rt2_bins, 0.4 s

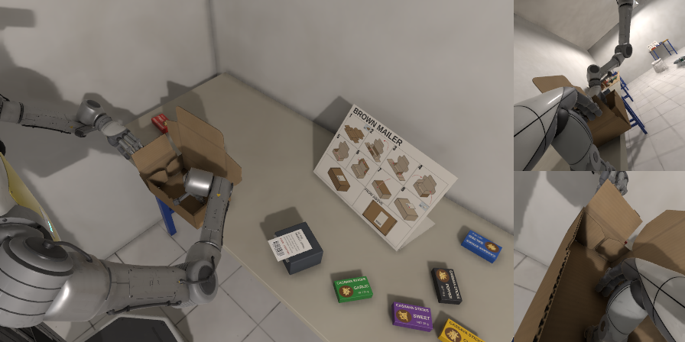R 548 137 870, 17 1 -98, 19 98 4, 60, tips 12 13 134, 25 89 135, 7 89 135, -11 90 132. L 437 399 940, 14 -52 -84, -23 81 -54, 84, tips 10 -1 134, 25 -101 136, 7 -101 135, -11 -102 132. Base. Camera 193 -644 1890, 43 53 -73, 77 -64 -1

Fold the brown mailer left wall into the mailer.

0 128 128 128 128 128 128 145 128 128 128 128 128 128 128 128 128 128 128 128 146 104 144 148 133 110 95 129 122 128 128 134 128 128 135 129 128 134 128 128 128 128
